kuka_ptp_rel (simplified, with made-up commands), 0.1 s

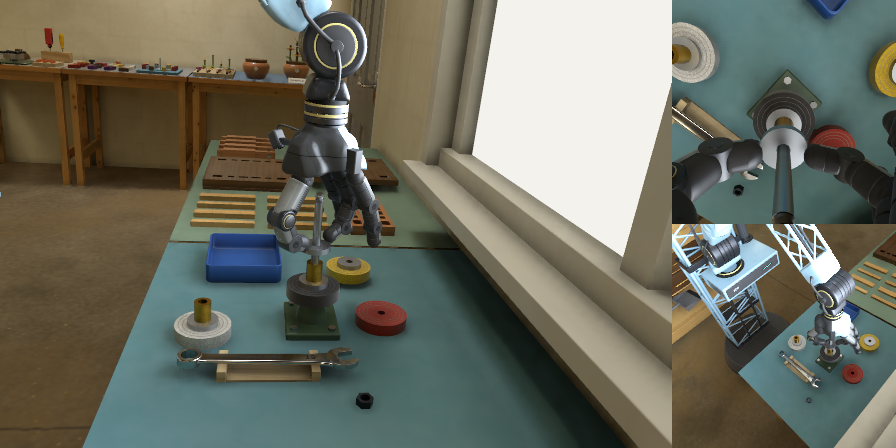R joints 2 30 3 105 -2 45 -38, 700 0 133, 0 0 -100, 76 65 0, 35, tips 0 -31 159, 30 99 175, 0 28 160, -30 97 175. Torso joints 472. Camera 617 -749 441, 14 93 -34, 99 -12 8

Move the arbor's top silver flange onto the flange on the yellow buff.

PTP_REL {A1 0.04, A2 -0.75, A3 0.06, A4 -0.31, A5 0.05, A6 1.05, A7 -0.03}
GRIP(20.4)
